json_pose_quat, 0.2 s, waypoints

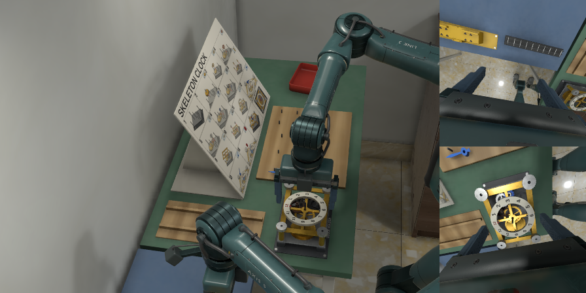R 408 -27 94, 0 -1 -100, -100 -1 0, 110. L 515 307 172, 0 0 -100, 0 -100 0, 110. Base. Camera 323 913 1139, 21 -70 -68, -97 -22 -7
{"right": {"position": [0.408, -0.027, 0.094], "rotation": [0.003, 0.710, -0.704, 0.002], "gripper": 0.110}, "left": {"position": [0.515, 0.307, 0.172], "rotation": [0.000, 1.000, 0.000, 0.001], "gripper": 0.110}, "base": [0.000, 0.000, 0.000]}

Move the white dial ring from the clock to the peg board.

{"right": {"position": [0.408, -0.028, 0.086], "rotation": [0.001, 0.711, -0.703, 0.002]}, "left": {"position": [0.515, 0.307, 0.173]}}
